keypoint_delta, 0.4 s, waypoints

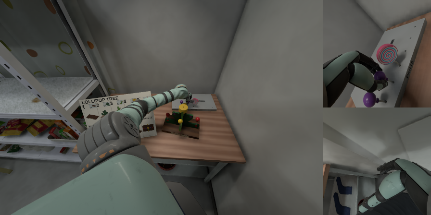R 245 584 -189, -12 27 95, 74 67 -10, 81, tips 13 -10 103, 18 89 104, 3 90 105. L 177 566 634, 6 99 8, -57 10 -82, 20, tips 13 -23 104, 18 -55 105, 3 -55 105. Base. Head 56 42. Camera 639, -4 70 72, 100 5 0

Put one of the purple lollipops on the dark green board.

R500500500500500500500500500 L499481500509498512492501488t501487496i500508497m500506498 B500500500 E500500
